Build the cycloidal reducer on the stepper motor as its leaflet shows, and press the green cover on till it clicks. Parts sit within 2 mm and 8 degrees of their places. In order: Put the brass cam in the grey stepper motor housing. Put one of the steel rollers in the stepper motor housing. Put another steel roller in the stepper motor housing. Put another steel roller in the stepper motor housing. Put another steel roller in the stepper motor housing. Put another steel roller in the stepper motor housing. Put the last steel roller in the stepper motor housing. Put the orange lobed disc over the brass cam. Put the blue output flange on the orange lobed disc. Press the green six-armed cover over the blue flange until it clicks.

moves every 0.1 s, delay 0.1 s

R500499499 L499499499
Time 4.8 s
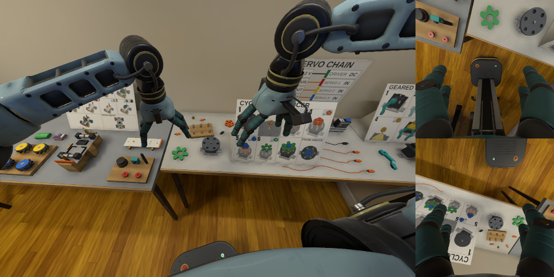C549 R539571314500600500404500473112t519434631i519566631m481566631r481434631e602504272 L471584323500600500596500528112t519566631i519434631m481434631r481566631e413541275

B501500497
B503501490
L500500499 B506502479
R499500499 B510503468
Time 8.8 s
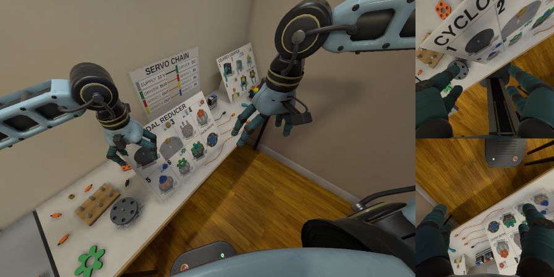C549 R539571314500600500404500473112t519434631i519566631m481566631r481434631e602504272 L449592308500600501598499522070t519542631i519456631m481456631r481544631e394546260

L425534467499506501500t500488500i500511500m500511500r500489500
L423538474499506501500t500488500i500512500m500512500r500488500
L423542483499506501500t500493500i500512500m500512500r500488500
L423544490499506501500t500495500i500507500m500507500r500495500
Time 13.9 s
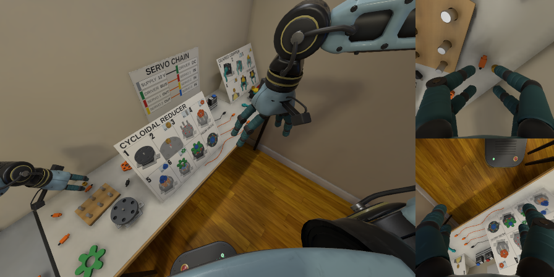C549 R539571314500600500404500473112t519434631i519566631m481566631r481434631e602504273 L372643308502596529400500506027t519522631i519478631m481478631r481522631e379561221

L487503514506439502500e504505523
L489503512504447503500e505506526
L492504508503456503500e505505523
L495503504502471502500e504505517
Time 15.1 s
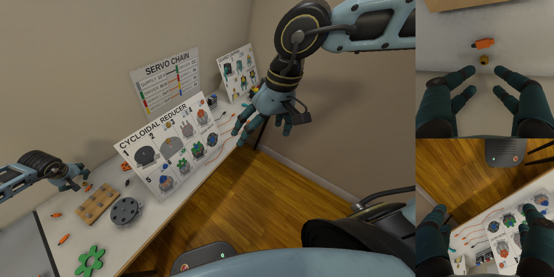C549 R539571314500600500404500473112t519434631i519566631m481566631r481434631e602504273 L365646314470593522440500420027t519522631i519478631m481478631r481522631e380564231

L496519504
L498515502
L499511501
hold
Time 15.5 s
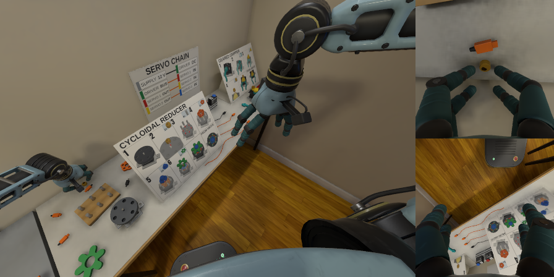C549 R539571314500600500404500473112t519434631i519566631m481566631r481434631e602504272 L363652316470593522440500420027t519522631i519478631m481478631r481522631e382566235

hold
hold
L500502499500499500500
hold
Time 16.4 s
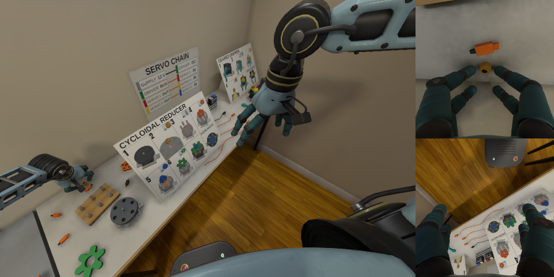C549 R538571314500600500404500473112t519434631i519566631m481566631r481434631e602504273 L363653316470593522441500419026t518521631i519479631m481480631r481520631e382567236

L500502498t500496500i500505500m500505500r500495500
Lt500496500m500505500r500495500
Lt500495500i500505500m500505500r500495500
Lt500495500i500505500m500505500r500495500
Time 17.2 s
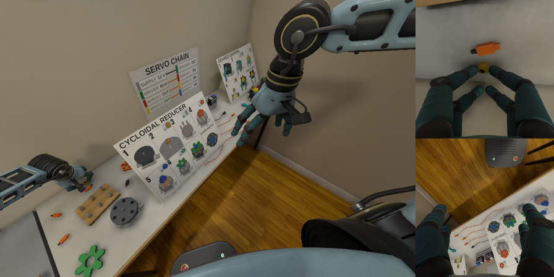C549 R538571314500600500404500473112t519434631i519566631m481566631r481434631e602504273 L363653316470593523441501419016t518514631i519482632m481492631r481508631e382567235

Lt500497500i500505499m500502499r500498499
Lt500497499
L500499498t500496499i500506499m500502498r500498498
L500496498
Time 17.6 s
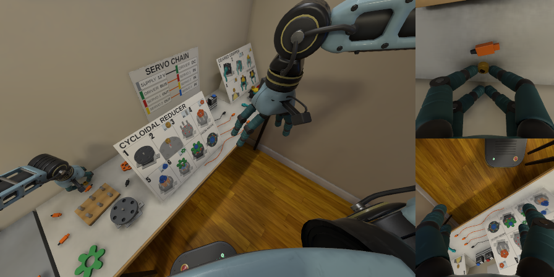C549 R538571314500600500404500473112t519434631i519566631m481566631r481434631e602504273 L363653316470593522441501419015t518513631i519482631m481493631r481507631e382567235

L501490497
L502485497
L505481496
L506481495
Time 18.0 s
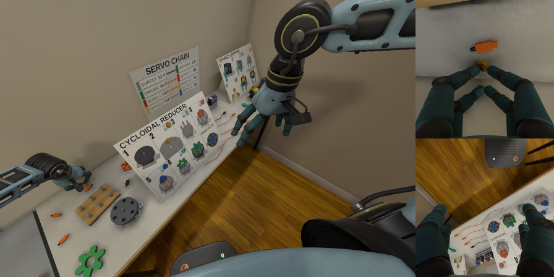C549 R539571314500600500404500473112t519434631i519566631m481566631r481434631e602504272 L364651315470593522441500419010t518511631i519485631m481493630r481507630e382566234

L505486495
Lt500497501i500504501m500503501r500497501
L501496498
L501498499t500496500i500504500m500503500
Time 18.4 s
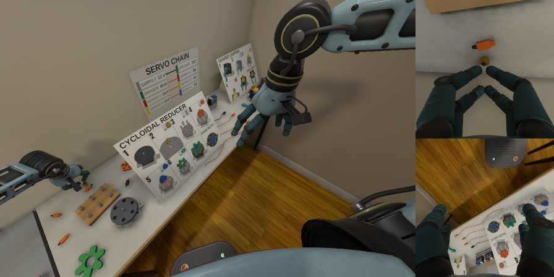C549 R539571314500600500404500473112t519434631i519566631m481566631r481434631e602504273 L365646314470593522441500419003t518508631i519489631m481493631r481507631e381564232

Lt500496500i500506500
Lt500498500i500504499m500506498r500494498
Lt500498499i500504498r500494497
Li500504498
Lt500497499
Lm500506497
Lt500501499i500501499m500502498r500498498
Lt500509500i500493500m500493499r500507499
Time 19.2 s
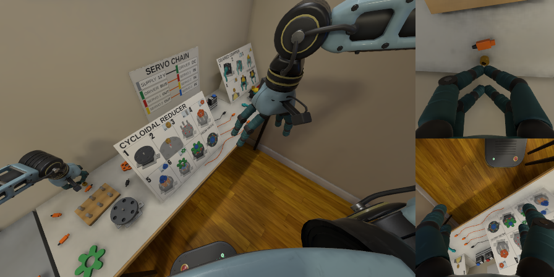C549 R539571314500600500404500473112t519434631i519566631m481566631r481434631e602504273 L365646314470593522441500419000t518505631i519492631m481494632r481506632e381564232

Lt500515500i500487500m500486499r500514499
Lt500513500i500487500m500486500r500514500
Lt500508500
hold
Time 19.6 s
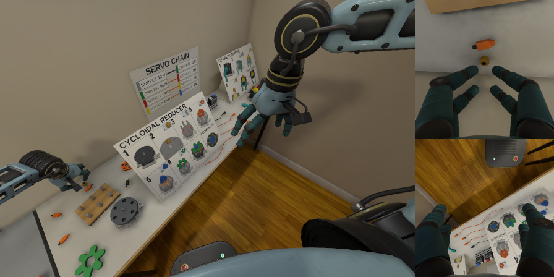C549 R539571314500600500404500473112t519434631i519566631m481566631r481434631e602504273 L365646314470593522441500419023t518520631i519481631m481481631r481519631e381564232

hold
hold
L499504501
L497511503
L496515503
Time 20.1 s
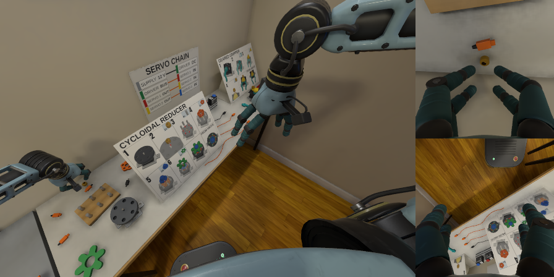C549 R539571314500600500404500473112t519434631i519566631m481566631r481434631e602504273 L365647315470593522441500419027t518521631i519478631m481479631r481522631e381564232

L495516503
L497513502
L499510501
hold
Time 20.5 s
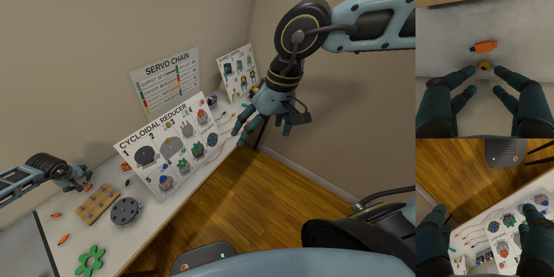C549 R539571314500600500404500473112t519434631i519566631m481566631r481434631e602504272 L363651315470593522441500419027t518521631i519478631m481479631r481522631e382567234

hold
hold
L500500499
hold
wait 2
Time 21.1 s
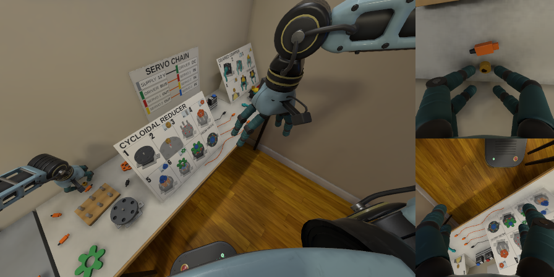C549 R539571314500600500404500473112t519434631i519566631m481566631r481434631e602504273 L363653316470593522441500419027t518521631i519478631m481479631r481522631e382567235

hold
L501499499t500495500i500505500m500506500r500495500
hold
Lt500495500i500505500m500506500r500495500
L501499499t500495500i500505500m500506500r500494500
Lt500495500i500505500m500506500r500495500
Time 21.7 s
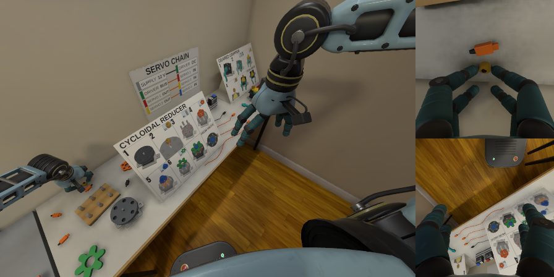C549 R539571314500600500404500473112t519434631i519566631m481566631r481434631e602504273 L363653316470593522441500419018t518517631i519483631m481484631r481517631e382567235

Lt501500500i500499500m500506500r500495500
Lt500501500i500500499m500506500r500495500
Lm500506500r500495500
Li500501500m500505500r500495500
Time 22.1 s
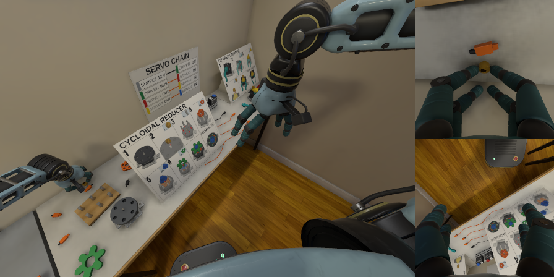C549 R539571314500600500404500473112t519434631i519566631m481566631r481434631e602504273 L363653316470593522441500419016t519515631i519483631m481490631r481512631e382567235

Li500500501r500494500
Lt500497499i500503499m500504498r500497498
hold
Lt500496499i500504499m500505498r500497498
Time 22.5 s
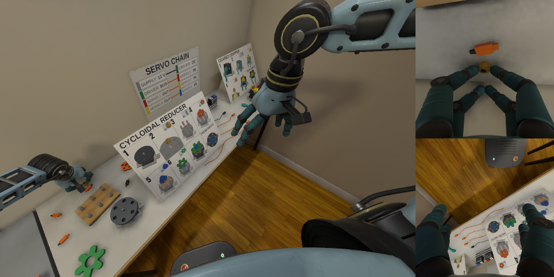C549 R539571314500600500404500473112t519434631i519566631m481566631r481434631e602504273 L363653316470593522441500419015t519515631i519484631m481494632r481508631e382567235

hold
L500499498
L499499495
L497499491499501499500
L495500487499502498500
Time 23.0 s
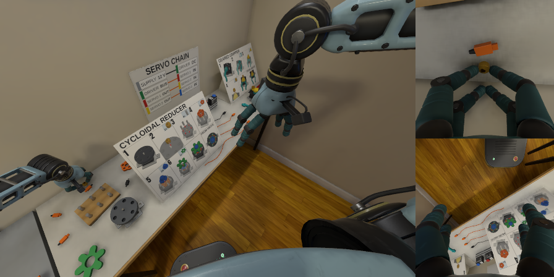C549 R539571314500600500404500473112t519434631i519566631m481566631r481434631e602504273 L363653315470593522441500419015t519514631i519483631m481495631r481508631e382567234

L494500484498502497500
L494500481497502496500
L494500480496503495500
L495501480495503494500
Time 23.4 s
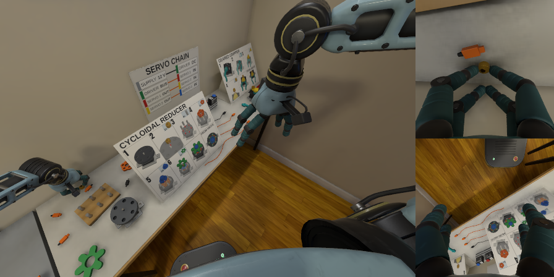C549 R539571314500600500404500473112t519434631i519566631m481566631r481434631e602504273 L362653311473594521439500421015t519514631i519483631m481495631r481508631e381566231

L496501480493503492500
L497501480492503491500
L499502480490503489500
L501502482490503488500
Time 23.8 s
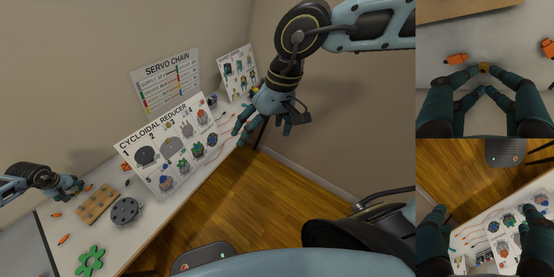C549 R539571314500600500404500473112t519434631i519566631m481566631r481434631e602504273 L360653305481597516437500422015t519514631i519483631m481495631r481508631e380565228

L503502484489503488500
L505502488490502488500
L506502491491502490500
L505502494494501493500
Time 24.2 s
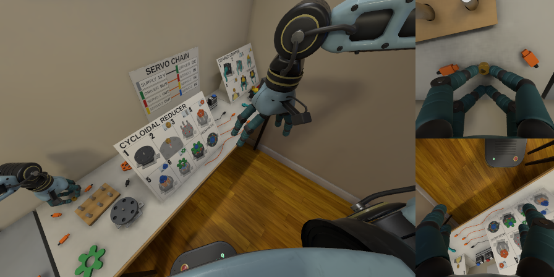C549 R539571314500600500404500473112t519434631i519566631m481566631r481434631e602504273 L361654300494600505434500424015t518514631i519483631m481495631r481508631e380566229

L503502497
hold
hold
hold
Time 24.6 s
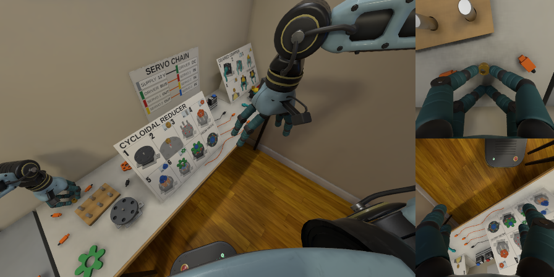C549 R539571314500600500404500473112t519434631i519566631m481566631r481434631e602504273 L362655298500600500434500425015t518514631i519483631m481495631r481508631e381567231

L502493499500502501500
L504487499500506501500
L509482500500516501500
L516482500500527500500
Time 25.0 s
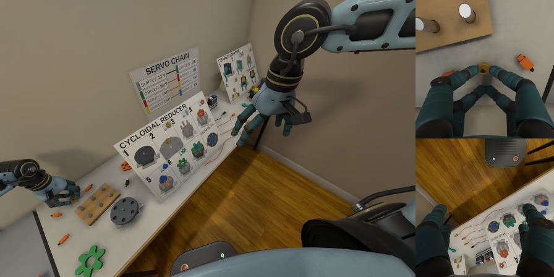C549 R539571314500600500404500473112t519434631i519566631m481566631r481434631e602504273 L363653298500600500431500427015t518514631i519483631m481495631r481508631e381566231

L523484500500535500500
L527486500500540500500
L529487500500542500500
L530488499500543500500
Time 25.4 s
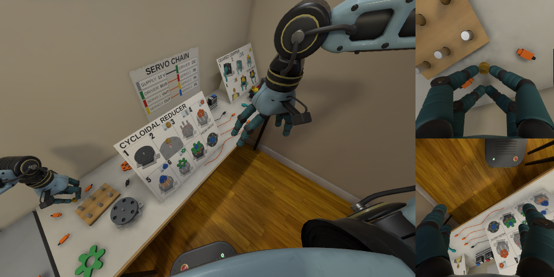C549 R539571314500600500404500473112t519434631i519566631m481566631r481434631e602504273 L368648299500600500413500451015t518514631i519483631m481495631r481508631e380564228

L530488497499543500500
L531489495499543500500e498492495
L531490494499543500500
L531490493500542499500
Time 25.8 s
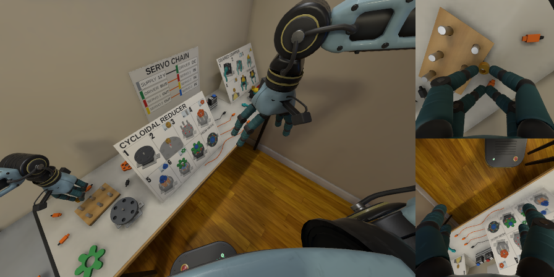C549 R539570314500600500404500473112t519434631i519566631m481566631r481434631e602503273 L378644298499600500400499502015t518514631i519483631m481495631r481508631e379562226

L531490492500542499500
L530490492500543499500
L530491490499543500500
L529492490499543500500
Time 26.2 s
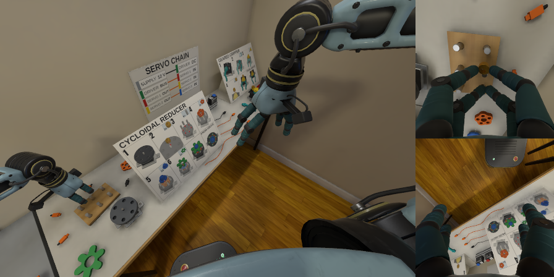C549 R539570314500600500404500473112t519434631i519566631m481566631r481434631e602504272 L388641296500600501411500546015t518514631i519483631m481495631r481508631e379560224

L529492489500543500500
L528492488500543500500
L528492487500543500500
L527492487499542500500
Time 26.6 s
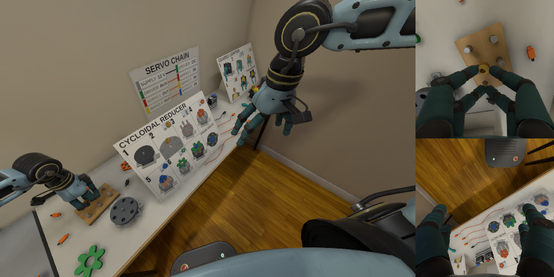C549 R539570314500600500404500473112t519434631i519566631m481566631r481434631e602504272 L395639293500600501437499577015t518514631i519483631m481495631r481508631e379560222

L526493487499542500500
L526493487499543500500
L525493486500543500500
L524493486500543499500
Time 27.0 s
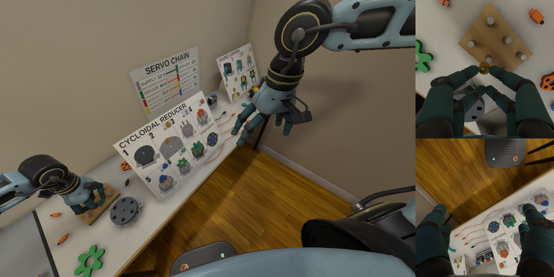C549 R539570314500600500404500473112t519434631i519566631m481566631r481434631e602504273 L405637289499600500483500599015t518514631i519483631m481495631r481508631e378559221

L523493486500543499500
L522493486499543500500e500496500
L522493487499543500500
L521493487500543500500
